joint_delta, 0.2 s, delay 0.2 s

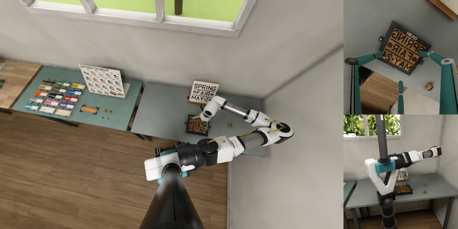R joints 52 95 -67 134 -99 77 -25, 267 -342 143, 0 0 -100, -41 -91 0, 120, tips 0 -66 199, 57 33 199, -57 33 199. Torso joints 461. Base. Camera 30 -25 1121, 36 -8 -93, -24 -97 -1

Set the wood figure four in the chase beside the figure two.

done
